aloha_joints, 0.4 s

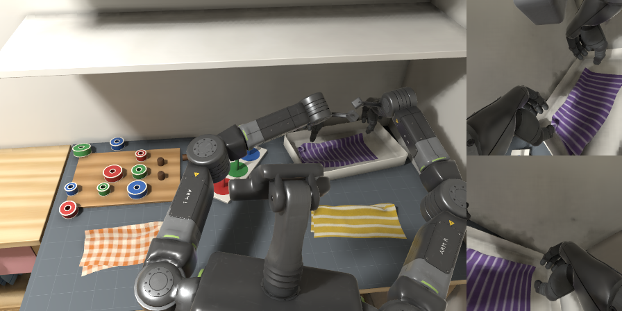R joints 117 27 -79 51 -107 63 -162, 801 -226 106, 15 1 -99, 98 13 15, 32, tips 15 24 124, 21 71 125, 4 70 125, -13 70 121, -28 72 109. L joints 120 0 -82 58 57 -78 59, 723 -55 107, 15 0 -99, -99 1 -15, 32, tips 15 -23 124, 21 -71 125, 4 -70 125, -12 -71 121, -28 -73 109. Torso joints 98. Base. Camera -251 19 855, 73 14 -67, 19 -98 1
[2.088, 0.006, -1.440, 1.014, 1.000, -1.356, 1.027, 0.34, 0.015, -0.023, 0.124, 0.021, -0.071, 0.125, 0.004, -0.070, 0.125, -0.012, -0.071, 0.121, -0.028, -0.073, 0.109, 2.040, 0.479, -1.379, 0.894, -1.865, 1.097, -2.834, 0.33, 0.015, 0.024, 0.124, 0.021, 0.071, 0.125, 0.004, 0.070, 0.125, -0.013, 0.070, 0.121, -0.028, 0.072, 0.109, 0.098, 0.000, 0.000, 0.000]

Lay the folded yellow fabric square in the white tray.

[2.098, 0.008, -1.432, 1.040, 1.004, -1.382, 1.041, 0.33, 0.015, -0.023, 0.124, 0.021, -0.071, 0.125, 0.004, -0.071, 0.125, -0.012, -0.071, 0.121, -0.027, -0.073, 0.109, 2.050, 0.505, -1.377, 0.941, -1.864, 1.119, -2.815, 0.33, 0.015, 0.023, 0.125, 0.021, 0.071, 0.125, 0.004, 0.070, 0.125, -0.013, 0.070, 0.121, -0.028, 0.072, 0.110, 0.097, 0.000, 0.000, 0.000]
